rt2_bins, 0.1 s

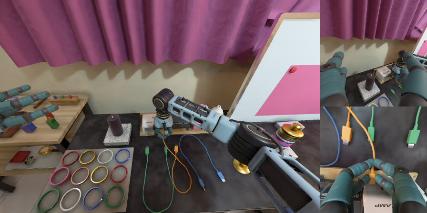R 515 5 43, -1 0 -100, -16 99 0, 0, tips 19 -4 129, 19 5 130, -19 8 129, -19 -14 129. L 384 341 359, 88 -48 -7, -46 -87 16, 112, tips 19 66 131, 19 -66 131, -19 -66 131, -19 66 131. Base. Camera 135 5 557, 75 3 -66, 4 -100 0

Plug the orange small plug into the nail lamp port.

0 127 131 128 128 128 128 255 128 128 128 128 128 128 128 128 128 128 128 128 128 128 128 128 128 128 0 128 128 128 128 128 128 128 128 128 128 128 128 128 128 128
